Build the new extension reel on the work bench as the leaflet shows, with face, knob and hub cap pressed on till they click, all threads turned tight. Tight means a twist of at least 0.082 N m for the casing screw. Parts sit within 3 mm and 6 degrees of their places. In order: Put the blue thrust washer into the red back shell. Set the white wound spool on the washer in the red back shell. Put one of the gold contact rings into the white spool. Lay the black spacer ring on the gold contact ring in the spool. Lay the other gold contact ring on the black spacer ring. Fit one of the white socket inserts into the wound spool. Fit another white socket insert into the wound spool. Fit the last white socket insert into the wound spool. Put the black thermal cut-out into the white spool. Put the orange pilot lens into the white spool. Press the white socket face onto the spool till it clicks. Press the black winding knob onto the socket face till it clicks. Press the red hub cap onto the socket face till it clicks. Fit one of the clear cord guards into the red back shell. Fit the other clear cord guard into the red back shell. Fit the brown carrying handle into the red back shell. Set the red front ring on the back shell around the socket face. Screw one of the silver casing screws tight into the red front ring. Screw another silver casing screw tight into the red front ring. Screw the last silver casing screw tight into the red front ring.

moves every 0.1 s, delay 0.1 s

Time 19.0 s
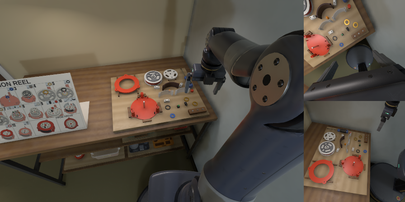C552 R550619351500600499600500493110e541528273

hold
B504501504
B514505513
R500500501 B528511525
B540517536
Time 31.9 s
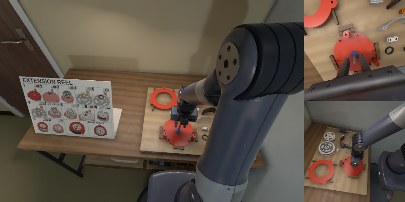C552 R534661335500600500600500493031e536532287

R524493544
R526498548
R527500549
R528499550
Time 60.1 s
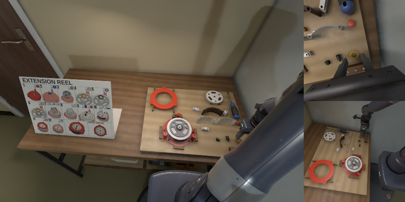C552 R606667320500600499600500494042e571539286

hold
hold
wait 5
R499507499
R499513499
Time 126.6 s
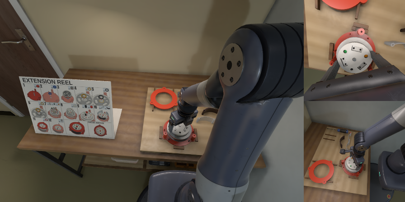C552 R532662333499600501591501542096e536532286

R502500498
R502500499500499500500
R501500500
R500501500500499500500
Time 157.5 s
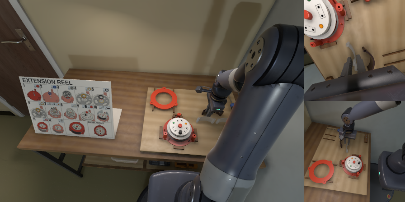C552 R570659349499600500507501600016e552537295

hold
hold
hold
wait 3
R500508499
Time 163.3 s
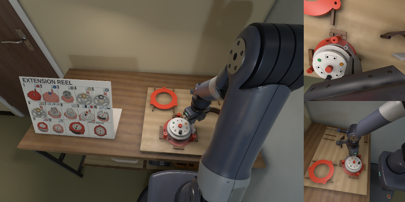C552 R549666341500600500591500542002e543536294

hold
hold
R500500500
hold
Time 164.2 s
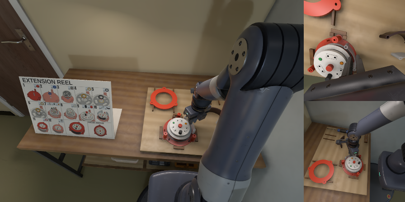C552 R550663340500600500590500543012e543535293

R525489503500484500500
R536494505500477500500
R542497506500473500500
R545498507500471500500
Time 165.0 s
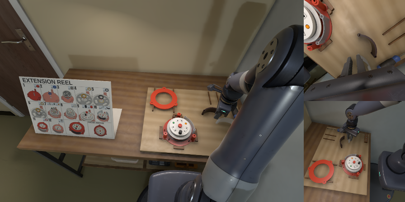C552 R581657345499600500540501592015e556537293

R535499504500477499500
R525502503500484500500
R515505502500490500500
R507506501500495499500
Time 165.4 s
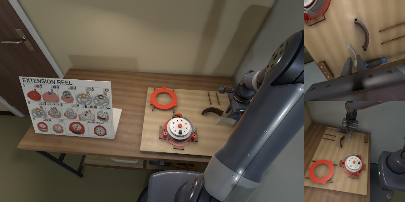C552 R595658347499600500511501599015e563540295

R501505500
hold
hold
R500500500
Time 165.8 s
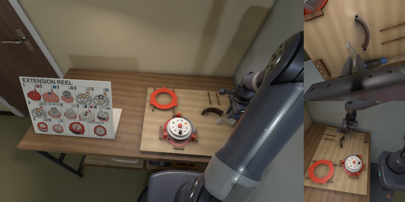C552 R596660347500600499508501600015e564541296

hold
hold
R500499499
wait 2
R500507499
R500515499
R500515499
R500511499
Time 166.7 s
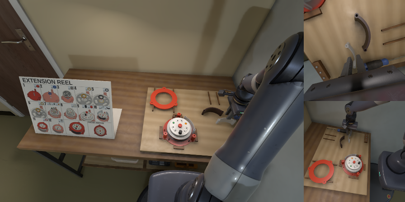C552 R596663347500600499508501600015e565543298

R500508499
R500505499
hold
R499500500
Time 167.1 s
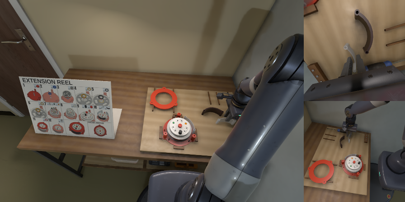C552 R596667347500600499508501600015e567544300

R499500500500500500484
hold
hold
hold
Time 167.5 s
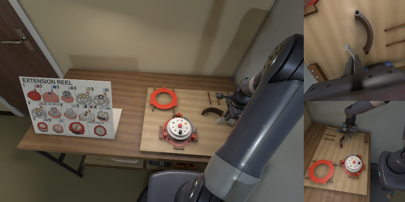C552 R596667347500600499508501600003e567544300

hold
hold
R500488499
R500475499
R499465499500499500500
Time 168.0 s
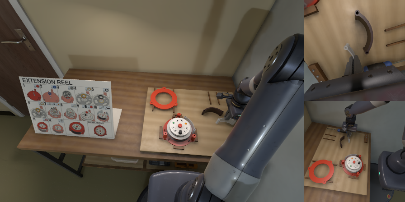C552 R596665347500600499508501600002e566544299

R495461499500497500500
R482467499500493500500
R469478498500489500500
R458490497500485500500
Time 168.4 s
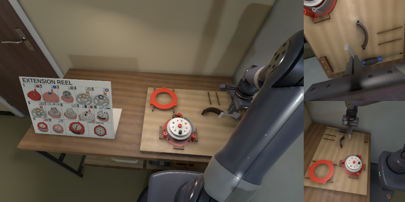C552 R592650347500600500503500600002e560537291

R452497497500482501500
R449500497500480501500
R448500497500480500500
R448500497500480500500
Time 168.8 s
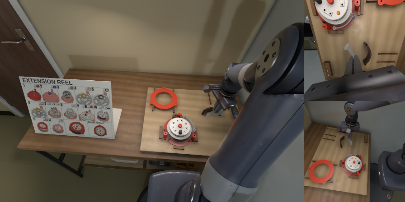C552 R572648346500600499476501597002e550533287

R448499497500480501500
R448499497500480501500
R448500497500480501500
R448500496500480501500
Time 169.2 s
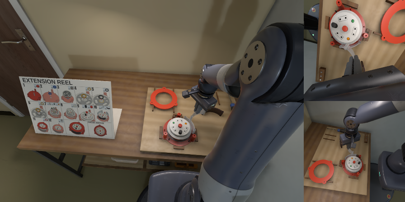C552 R549648345501600499448501586002e542531284

R449500497500481501500
R452502497500482501500
R458506498500484501500
R470515498500489501500
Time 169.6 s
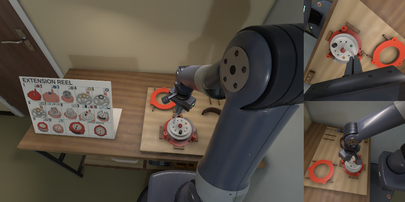C552 R527648344501600499426501567002e535531283

R483523499500494500500
R492524499500497500500
R498520500
R501514500
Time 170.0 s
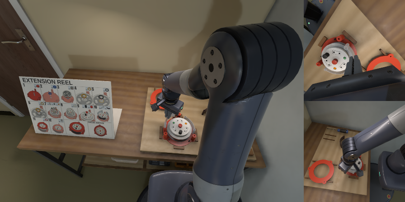C552 R518657343501600499418501558002e530534289

R501508500
hold
hold
hold
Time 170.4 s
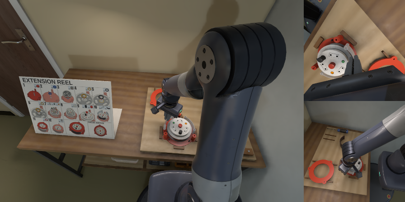C552 R518661343500600499418501558002e529535293

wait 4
R501501499500499500500
R501503499
R501504500500499500500
R501504500
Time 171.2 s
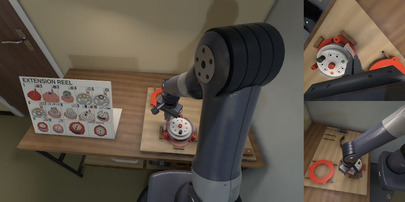C552 R518662343501600499418501557002e529536293

R500504499
R500504499
hold
hold
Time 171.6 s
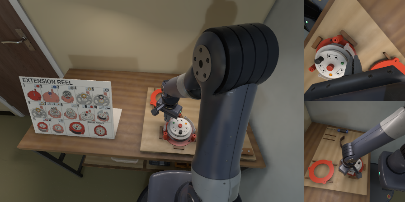C552 R518664343501600499417501556002e529537295

hold
R501502499
R501505499
R501505500
R501504500
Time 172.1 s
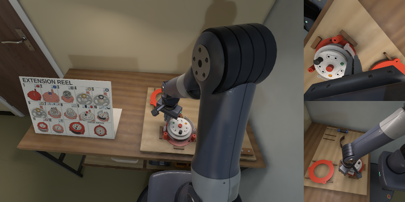C552 R518665343501600499417501556002e529537296

hold
R500500499500500500510
hold
hold
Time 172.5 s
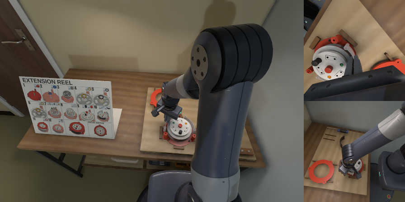C552 R518666343501600499417501556005e529538297

hold
hold
hold
R502489499
R504478500500501500500
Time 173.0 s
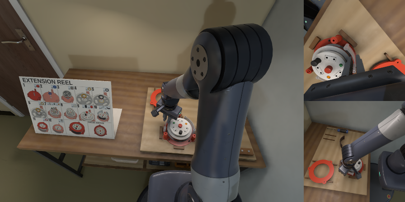C552 R518665343501600499417501556012e529538297

R512474502500505500500
R521478506500510500507
R532487510500515500500
R541496513500519500500
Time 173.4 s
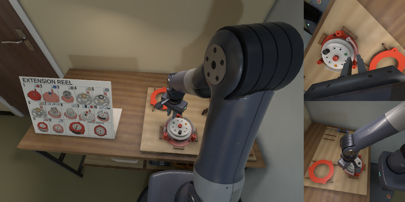C552 R525656346500600499424501565019e532534290

R545501514500520500500
R546501514500521500500
R546501514500521500500
R546501514501522500500
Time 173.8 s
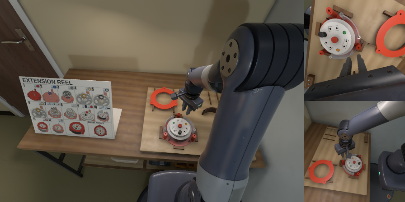C552 R544656352499600499448501585019e540535293

R546501514501522499500
R546500514500521499500
R546500514500521500500
R545501514500521500500
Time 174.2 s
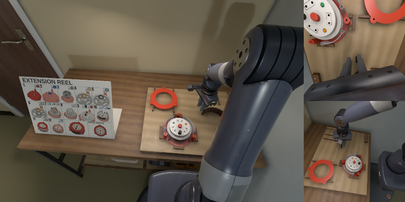C552 R564656358499600499478500598019e548538298

R540501512500518499500
R533501510500515499500
R522503507500511500500
R514506504500506500500
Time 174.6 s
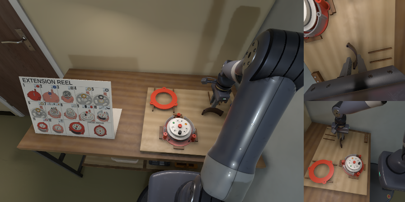C552 R580657363499600499504501600019e556543303

R506507501500502499500
R502505500
hold
R499500499
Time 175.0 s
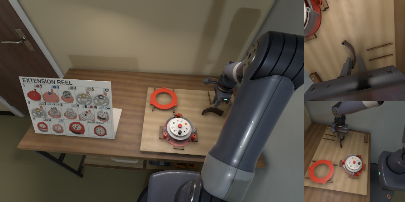C552 R582660364500600499508501600019e559545305

hold
hold
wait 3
R500507499501501500500
R500515499
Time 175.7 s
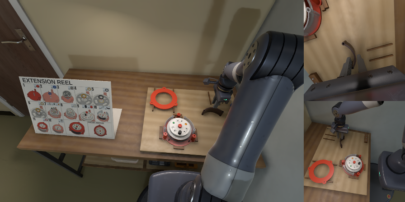C552 R582660364500600500508500600019e559545305

R500515500
R500511500
R500508499500500500500
R500505498
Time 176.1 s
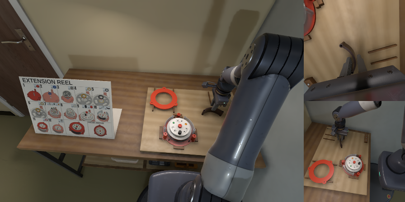C552 R582666364500600500508500600019e560547308

hold
R500500500
R500500500500500500481
hold
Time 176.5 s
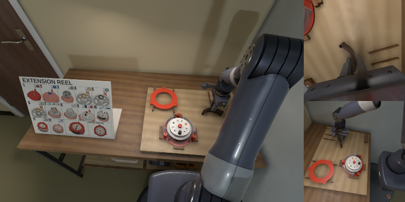C552 R582667364500600500508500600019e560548309

R500499499
hold
hold
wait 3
R500487499
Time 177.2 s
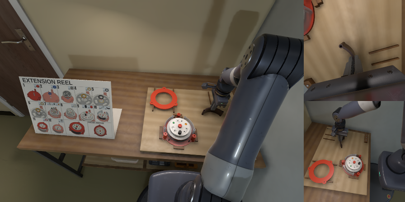C552 R582667364500600500508500600005e560548309

R500474499
R500463499500501500500
R498460497500503500500
R494465493500511500500
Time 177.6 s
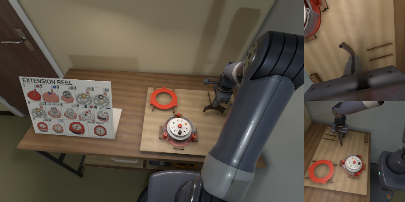C552 R582658364500600500509500600005e558544304

R488475488500521501500
R483487483500530501500
R480496479500536500500
R479500478500537500500
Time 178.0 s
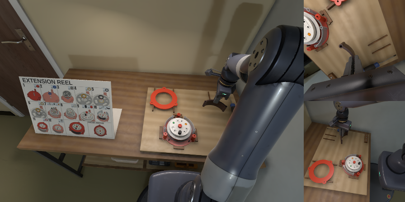C552 R577646359500600500538500593005e554537295

R478500478500538501500
R478499478500539501500
R478499478499539501500
R478500478500539501500
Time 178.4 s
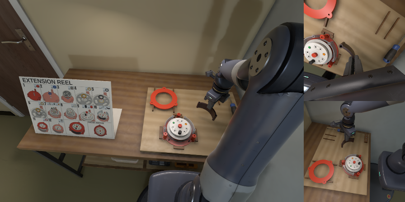C552 R568646350500600501582500557005e549533287

R478500478500540500500
R479500478500539500500
R479500479500539501500
R478499478500539501500
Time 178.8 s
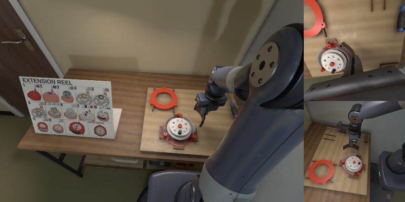C552 R558647340501600501600499502005e544530279

R478499478500539501500
R479500478500539501500
R479500478499539501500
R478500478499539501500
